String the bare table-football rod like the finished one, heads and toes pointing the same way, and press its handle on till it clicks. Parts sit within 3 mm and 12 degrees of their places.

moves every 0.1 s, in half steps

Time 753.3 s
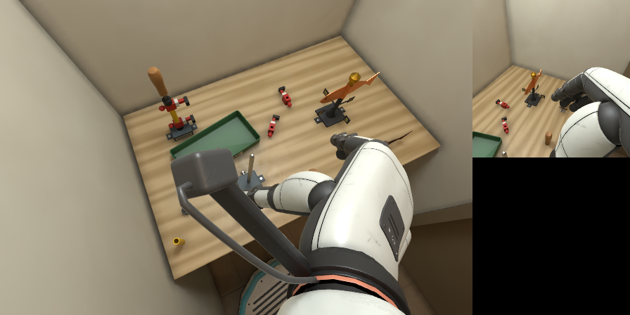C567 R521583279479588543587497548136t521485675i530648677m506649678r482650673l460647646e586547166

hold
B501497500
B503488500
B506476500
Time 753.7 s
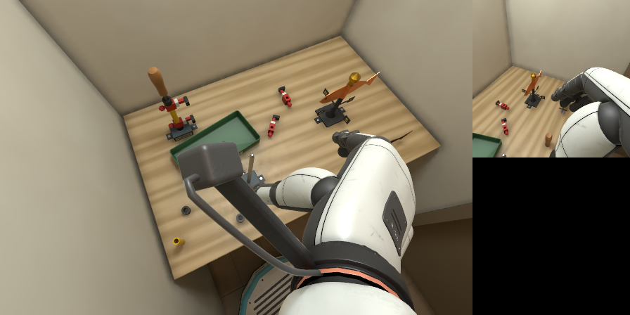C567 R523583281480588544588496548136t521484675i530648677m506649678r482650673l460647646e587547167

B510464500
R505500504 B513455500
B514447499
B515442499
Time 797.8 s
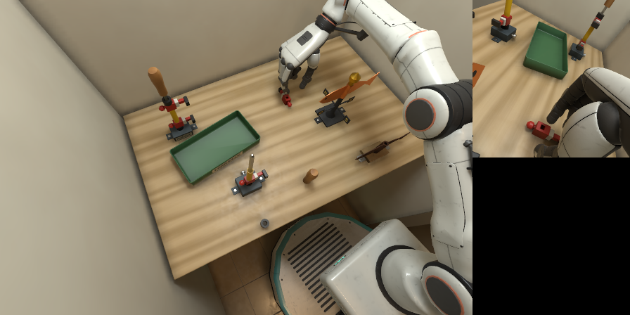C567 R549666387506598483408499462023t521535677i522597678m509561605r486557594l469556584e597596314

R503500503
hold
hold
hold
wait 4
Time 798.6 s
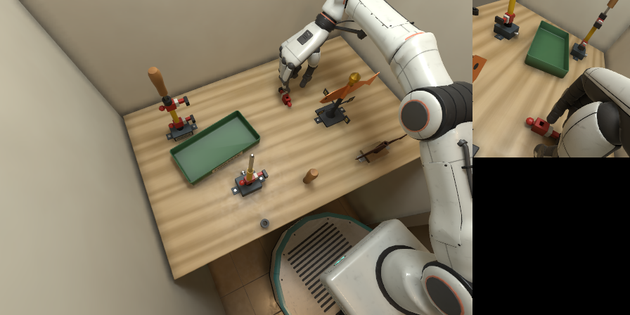C567 R549666388506599484408499460023t521535677i522597678m509561605r486557594l469556584e596597315

R485506489
R471516481
R469530480
R478538484
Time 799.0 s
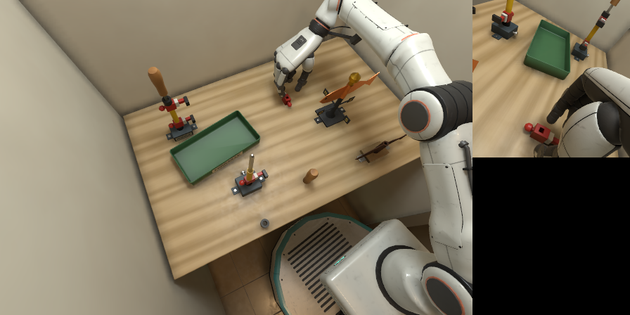C567 R545669385506599484408500460023t521535677i522597678m509561605r486557594l469556584e594595313

R491538490500502500500
R499530493
R502514496
hold
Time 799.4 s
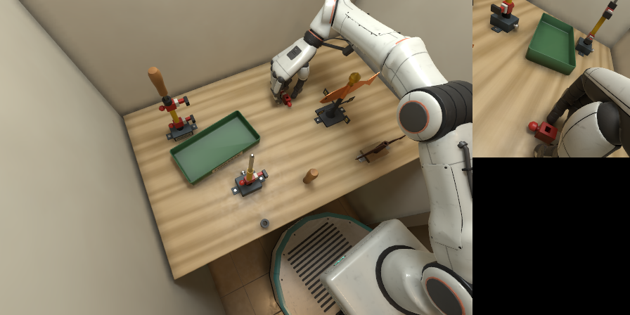C567 R543677383507598484408500461023t521535677i522597678m509561605r486557594l469556584e594595313

hold
hold
Rt500503500i500498500
Rt500509500i500493500
Rt500512500i500489500
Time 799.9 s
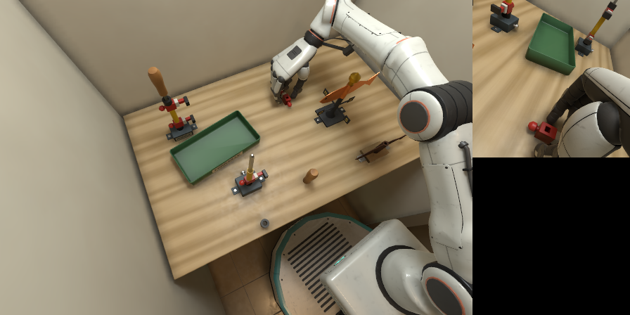C567 R543676384506599484408500461021t521537677i522596678m509561605r486557594l469556584e594595313

Rt500511500i501489500
Rt500506499i500494499r500500499
Rt500501500i500499500r499500500
Rt501507498i501493498m499500499r500500499
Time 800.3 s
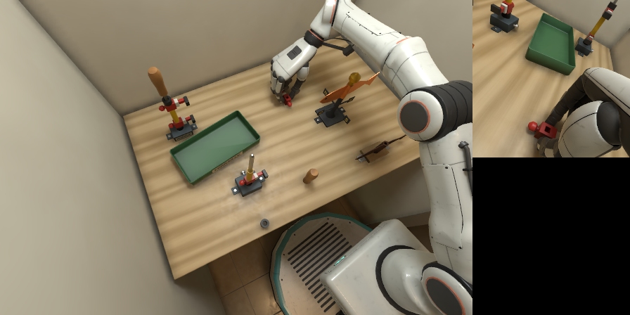C567 R543676384506599484408500461006t521547677i522586678m509562605r486557593l469556584e594595313

Rt502517495i503483495m500500496r500500496l501500497
Rt502526490i504474490m500500495
Rt502524491i504476491m500500495r500500496l501501496
R501494498t502523492i504477492m500500495r500500496l501501496
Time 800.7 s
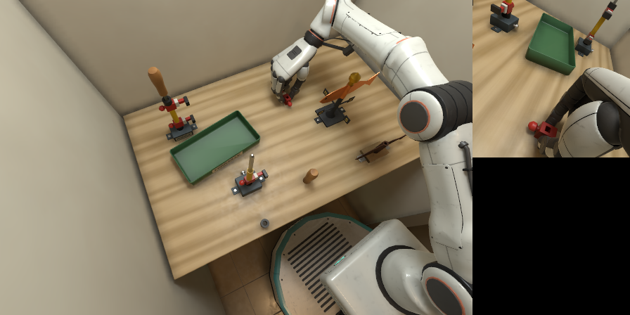C567 R543676384506599484408500461002t521550676i522584678m509562600r486557589l470556581e594595313

R500470496500502500500t502522493m500500496r500500496
R496442490501506498500t502521493i503478492m500500496r500501496l500501497
R488430473499518497500t502520493i503479492m500500496r500501496l500501497
R479430456499530497500t502519494i503481493m500500496r499501496l500501497
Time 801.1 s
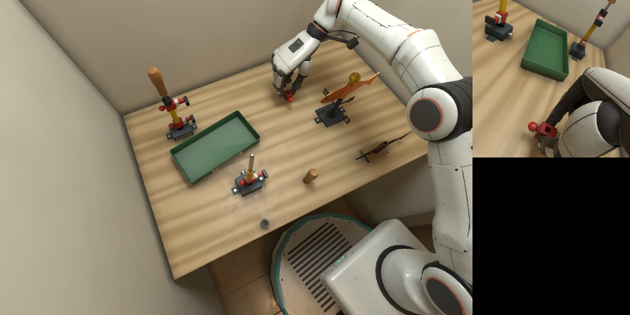C567 R542667381506598483405500467003t521549676i522584678m509562595r486558585l470558577e594587309

R475436446500536496500t502517495i503483494m500500496r499501496l500501497
R475440442502538496500t502516495m500500496l500501497
R477444440501538498500i503484495m500501497r500502498
R477442440501536498500i502485495m500501497r500502498
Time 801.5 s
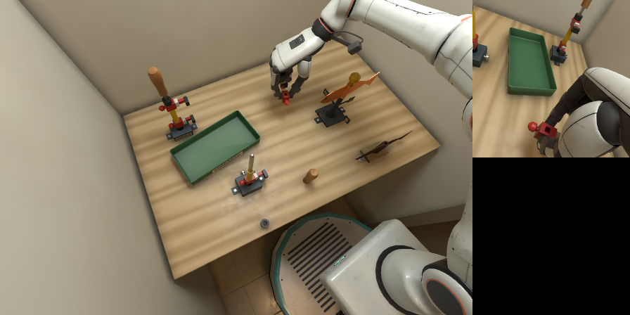C567 R537654369505598482400504495003t522549676i523584678m509563591r486559581l469559573e597566292

R476442440501536498500t502515495m500502498
R476442438503536497500r499502499
R480442435503538497500i502486495
R480444435501538498500
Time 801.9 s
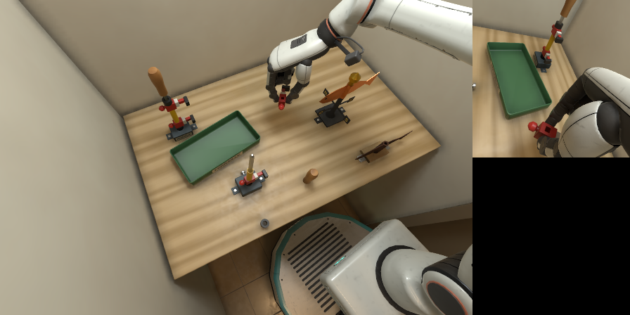C567 R531642356502598482403506523004t522549676i522584678m510564589r485561580l469559573e600552271

R480448435501536498500t502516495i503484494
R482450436503536499500t502518495i503482494
R484452435503534499500t502519494i503481493
R485456437503532499500t502521493i503480493
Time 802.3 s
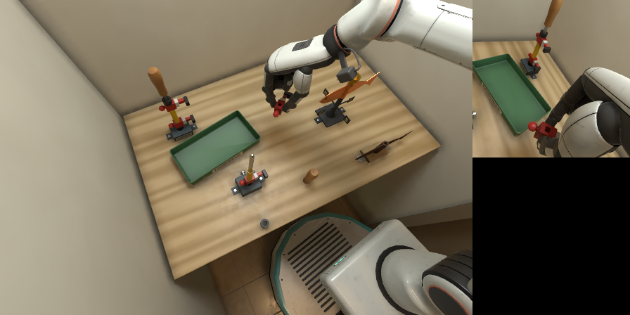C567 R527632342499599484413507549004t522549676i522584678m510564589r485561580l469559573e606545251

R486460440500530500500t502520493
R487462443500530500500t502520494
R489464443502528501500t502519494i503481494
R491464444502526501500
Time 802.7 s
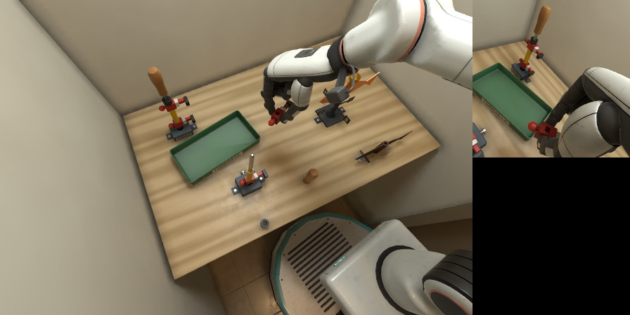C567 R524624330495599486426506567004t522549676i522584678m510564589r485561580l469559573e613543236

R492468447501526503500
R492470447501526503500t502517495i503482494
R493472449501524503500t502515495i503484494
R493472449501522503500t501514496i502485495
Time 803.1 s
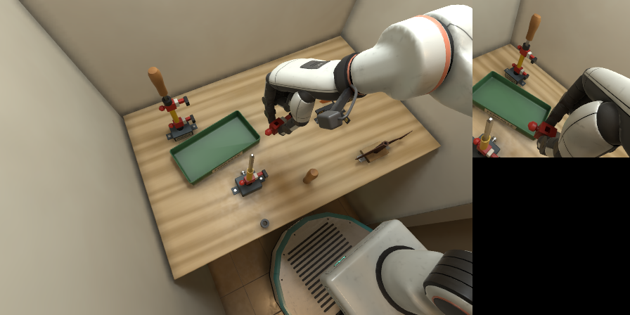C567 R522618319491599489441503580004t522549676i522584678m510564589r485561580l469559573e622544226

R493474449501524503500t501513496i502486495
R494474452501522503500t501515496
R497480462498518504500i502485495
R497484471498514504500
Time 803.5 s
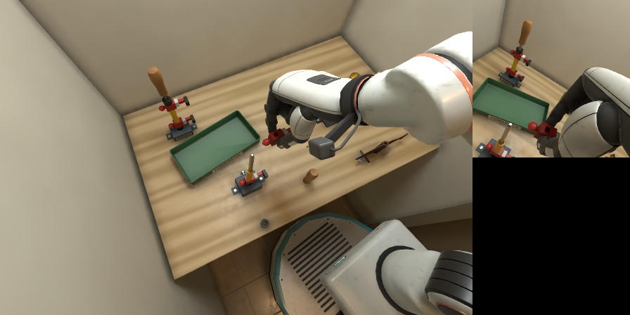C567 R520613309486599492455501589005t522549676i522584678m510564589r485561580l469559573e630546222

R498492484500508500500
hold
Ri502486495
Rt501514496
